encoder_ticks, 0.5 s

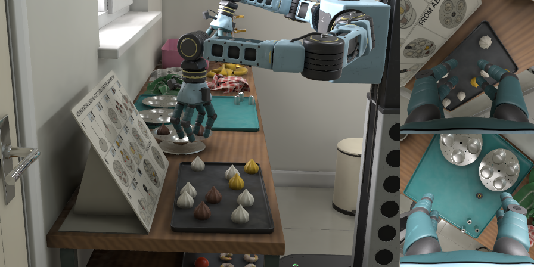R joints 76 82 -63 117 94 -83 90, 458 -313 221, 28 19 -94, 57 -82 0, 112, tips 19 -66 131, 19 66 131, -19 66 131, -19 -66 131. L joints 78 69 -77 92 -94 92 -110, 487 393 130, 0 -1 -100, -66 -75 0, 34, tips 19 25 131, 19 -25 131, -19 -25 131, -19 25 131. Torso joints 653. Base. Camera 407 1781 564, 4 -95 -30, -100 -5 1
2915,2979,1333,3380,3119,1104,3076,112,19,-66,131,19,66,131,-19,66,131,-19,-66,131,2938,2836,1171,3092,981,3090,801,34,19,25,131,19,-25,131,-19,-25,131,-19,25,131,653,0,0,2048

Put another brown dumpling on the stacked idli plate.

2916,2978,1333,3379,3118,1103,3076,112,19,-67,131,19,66,132,-19,66,131,-19,-66,131,2855,2980,1157,3011,1006,2986,542,34,19,24,131,19,-25,131,-19,-25,131,-19,25,131,653,0,0,2048
